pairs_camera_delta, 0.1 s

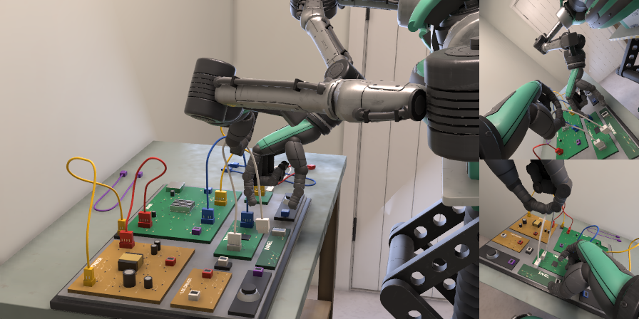R 53 64 1117, -8 100 -5, -98 -7 21, 32, tips 15 14 124, 15 79 125, 6 44 74, -10 40 66, -21 39 60. L 5 -22 1044, -2 67 74, -28 71 -65, 0, tips 17 -40 107, 19 -52 109, 7 -45 63, -10 -43 56, -22 -42 51. Base. Camera 514, 0 -95 -32

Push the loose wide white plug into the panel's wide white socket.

R: position x=-7 y=+9 z=-11 rotation rx=+0.0 ry=+1.3 rz=-0.6 grip=-1 thumb thumb_x=+0 thumb_y=+0 thumb_z=+0 index index_x=+0 index_y=-1 index_z=+0 middle middle_x=+0 middle_y=+0 middle_z=+0 ring ring_x=+0 ring_y=+0 ring_z=-1 little little_x=+0 little_y=+0 little_z=+0 | L: position x=+0 y=+0 z=+0 thumb thumb_x=+1 thumb_y=-9 thumb_z=-5 index index_x=+2 index_y=+9 index_z=-6 middle middle_x=+0 middle_y=+0 middle_z=+0 ring ring_x=+0 ring_y=+0 ring_z=+0 little little_x=+0 little_y=+0 little_z=+0 | base forward=+0 left=+0 turn_left=+0.0
